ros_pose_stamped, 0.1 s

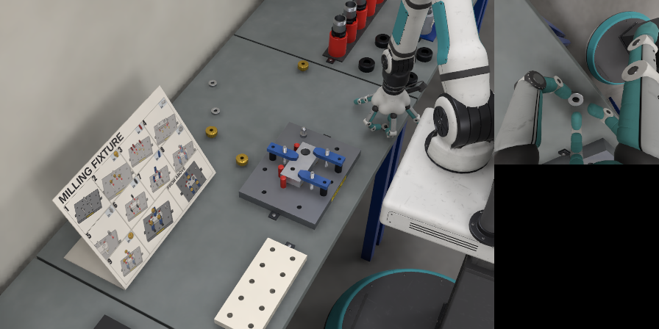R 283 -273 11, 0 0 -100, 11 99 0, 36, tips 0 -27 132, 110 -36 131, 15 21 132, -15 21 132, -112 -36 130. Base. Camera -4 1153 1497, 30 -58 -76, -90 -44 -2
pose: {position: {x: 0.2832, y: -0.2725, z: 0.0112}, orientation: {x: 0.053, y: 0.999, z: 0.000, w: 0.000}}
gripper: {position: 0.0362}
thumb: {thumb_x: 0.0000, thumb_y: -0.0266, thumb_z: 0.1325}
index: {index_x: 0.1105, index_y: -0.0356, index_z: 0.1314}
middle: {middle_x: 0.0151, middle_y: 0.0210, middle_z: 0.1322}
ring: {ring_x: -0.0153, ring_y: 0.0208, ring_z: 0.1322}
little: {little_x: -0.1118, little_y: -0.0363, little_z: 0.1302}
base: {forward: 0.0000, left: 0.0000, turn_left: 0.000}

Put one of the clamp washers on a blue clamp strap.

pose: {position: {x: 0.2839, y: -0.2730, z: 0.0025}, orientation: {x: 0.054, y: 0.999, z: 0.000, w: 0.001}}
gripper: {position: 0.0365}
thumb: {thumb_x: 0.0000, thumb_y: -0.0266, thumb_z: 0.1322}
index: {index_x: 0.1145, index_y: -0.0369, index_z: 0.1273}
middle: {middle_x: 0.0151, middle_y: 0.0212, middle_z: 0.1321}
ring: {ring_x: -0.0154, ring_y: 0.0211, ring_z: 0.1324}
little: {little_x: -0.1133, little_y: -0.0367, little_z: 0.1295}
base: {forward: 0.0002, left: 0.0000, turn_left: 0.000}
